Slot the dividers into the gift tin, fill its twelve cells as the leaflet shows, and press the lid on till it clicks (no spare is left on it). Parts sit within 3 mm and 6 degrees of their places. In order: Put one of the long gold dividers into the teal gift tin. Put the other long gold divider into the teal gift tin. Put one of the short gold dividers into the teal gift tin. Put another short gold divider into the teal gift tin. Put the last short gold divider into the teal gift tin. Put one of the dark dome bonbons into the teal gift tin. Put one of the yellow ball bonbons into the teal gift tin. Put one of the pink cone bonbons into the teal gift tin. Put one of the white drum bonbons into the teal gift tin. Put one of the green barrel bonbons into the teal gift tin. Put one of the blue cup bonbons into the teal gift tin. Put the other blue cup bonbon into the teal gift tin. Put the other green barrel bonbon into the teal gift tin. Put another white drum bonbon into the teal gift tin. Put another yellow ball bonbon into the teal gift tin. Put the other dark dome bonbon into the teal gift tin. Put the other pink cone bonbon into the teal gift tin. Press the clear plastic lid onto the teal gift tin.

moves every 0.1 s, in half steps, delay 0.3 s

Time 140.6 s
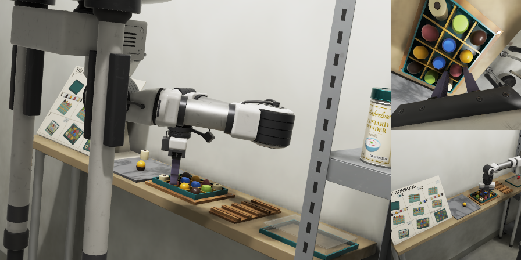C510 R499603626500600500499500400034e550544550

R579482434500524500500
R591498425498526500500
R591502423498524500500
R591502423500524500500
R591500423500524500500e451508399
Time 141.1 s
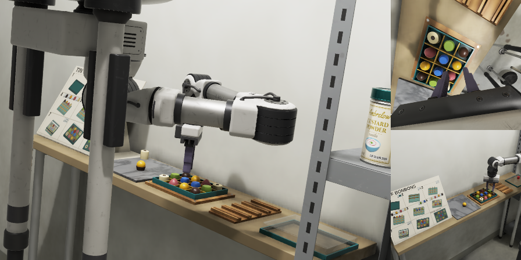C510 R512593615500600501485501401034e545541528

R591500423500524500500
R591500425498524500500
R593498426498524498500
R591500423498524498500
R591500423500524500500
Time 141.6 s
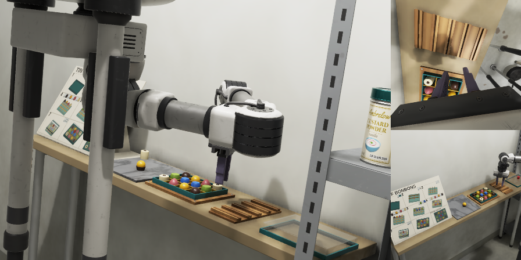C510 R535594595499600501464500407034e533543503

R591500423500524500500e463508459
R593500424500524500500
R591502425498524498500
R591502425498524498500
R586500429498524500500
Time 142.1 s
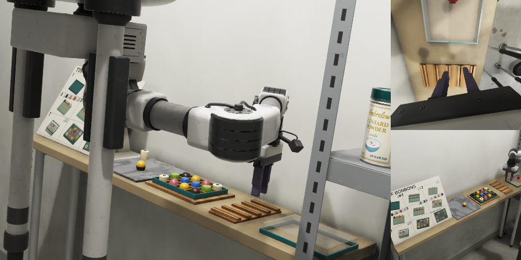C510 R557593576499600501446500416034e523544492

R575502437500520500500
R559506451500516500500
R538512469500510498500
R521512483
R509510493498502498500
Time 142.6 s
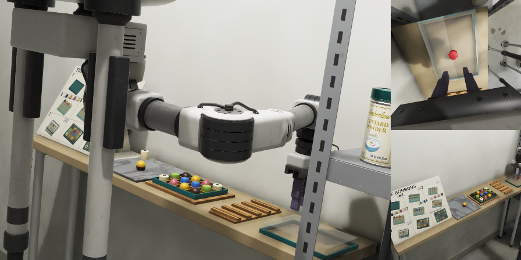C510 R578594559499600501431500428034e521543489

hold
R500500502
hold
hold
R498510500500498500500
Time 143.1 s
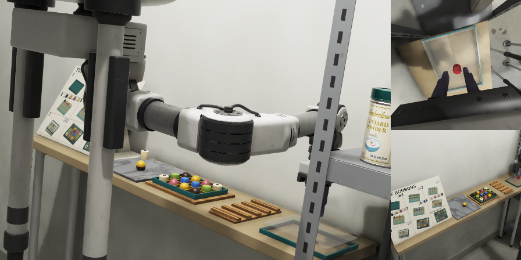C510 R582596555500600500428500431034e521544489

R496520497
R496528497
R496528497500498500500
R498524500
R500516500
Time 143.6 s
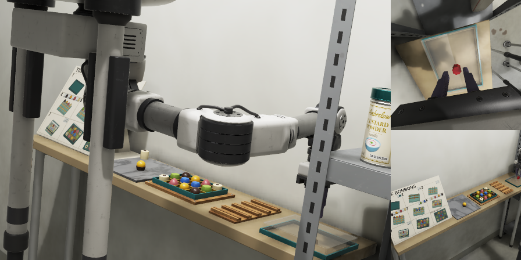C510 R582598555500600500429500430034e520545489

hold
R500502500
hold
R500500500500500500466
hold
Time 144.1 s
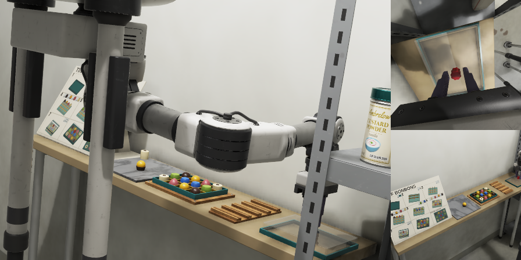C510 R581603555500600500429500429034e520547488

hold
hold
hold
hold
hold
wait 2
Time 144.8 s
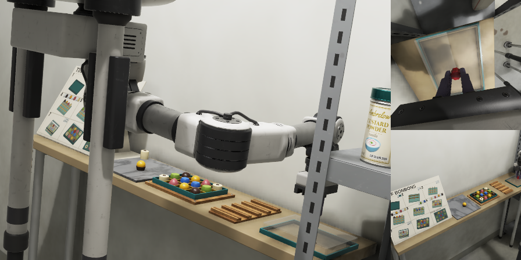C510 R581603555500600500429500429021e520547488

hold
R500486500
R498468502
R493440507e504476503
R481424520e506470503
R458440545
R434470568
R420494582
R418500584
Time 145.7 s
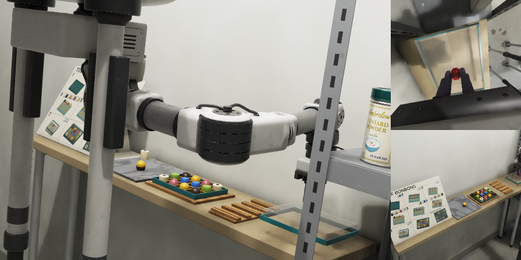C510 R579591557500600500429500430021e521541489

R418500584
R418500584
R418500586
R418500584e541500552
R418500584e545502558
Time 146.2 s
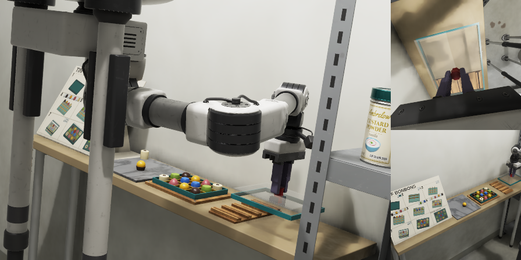C510 R560589578500600500429500430021e527540495

R418498584
R420498584
R420500584
R420500584
R418500584
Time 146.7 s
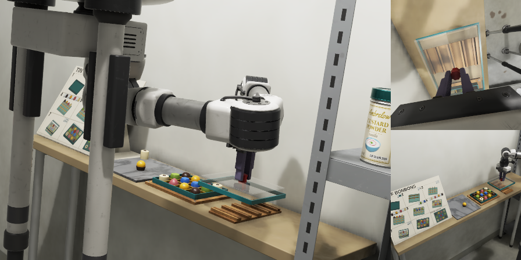C510 R539589599500600500429500430021e538538511

R420500582
R425500577
R437504566
R449510552
R469514532
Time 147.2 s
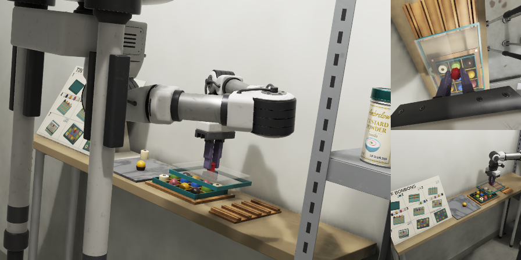C510 R519589620500600499429500429021e548535537

R486516514
R497512504
hold
hold
hold
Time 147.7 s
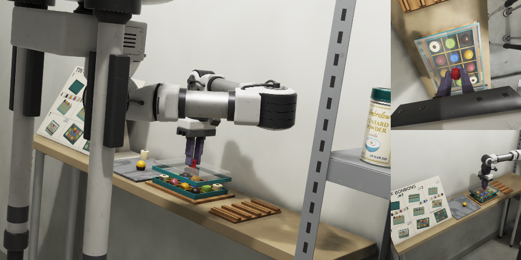C510 R510592630500600500429500429021e549536548

R498506500
R498514502
R498520502e502520502
R500518500e500516502
R500516500
R500512500
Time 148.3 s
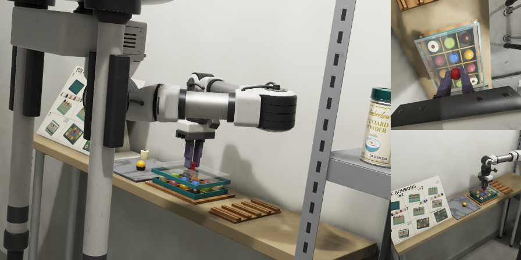C510 R510594630500600500429500429021e549537549

R500510500
R500512500
R500512500
R500512500
R500512500
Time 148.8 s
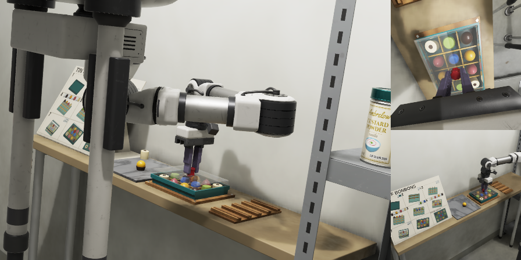C510 R510598630500600500429500429021e549539549

R498514500
R498514502
hold
hold
R498506502
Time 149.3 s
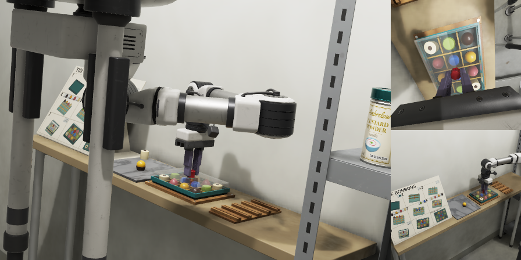C510 R510599630500600500429500429021e549540548

R498502502500500500519
R498500502
hold
hold
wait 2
R500498500
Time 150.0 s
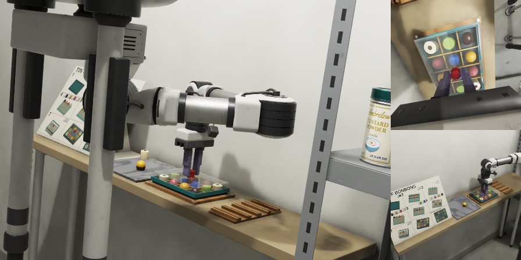C510 R510599630500600500429500429040e549540549

R500488500
R500472500
R500446498
R497422494
R488412482
R480414471
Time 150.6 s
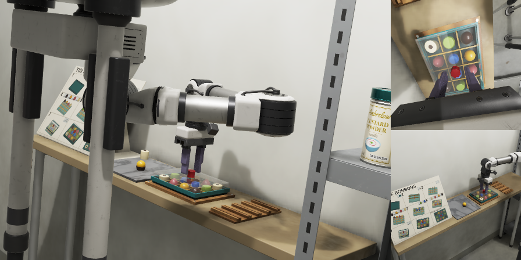C510 R510595630500600500429500429040e549537549

R478430467
R478446471
R483466478
R490480487
R495492493
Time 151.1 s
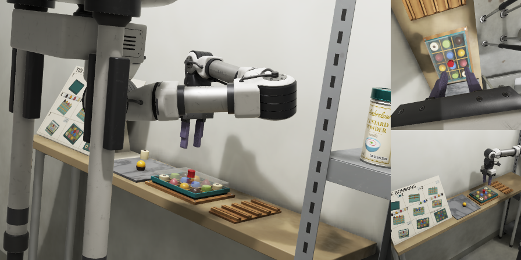C510 R506576624500600500429500429040e548527544

hold
R500500500
hold
hold
hold
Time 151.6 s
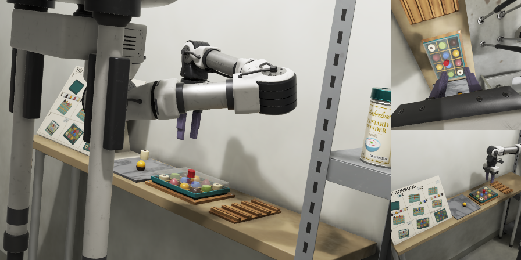C510 R504572622500600500429500429040e547526543

hold
hold
hold
hold
hold
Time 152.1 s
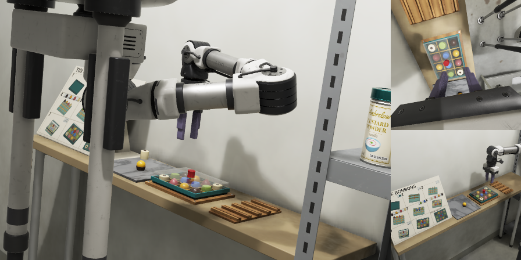C510 R504572622500600500429500429040e547526543

hold
hold
hold
hold
hold
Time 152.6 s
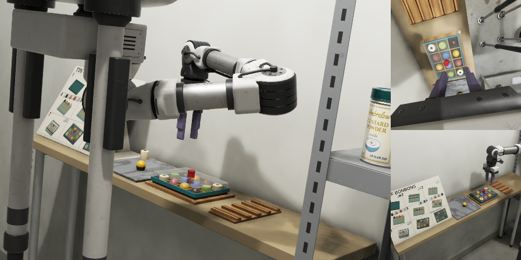C510 R504572622500600500429500429040e547526543

done
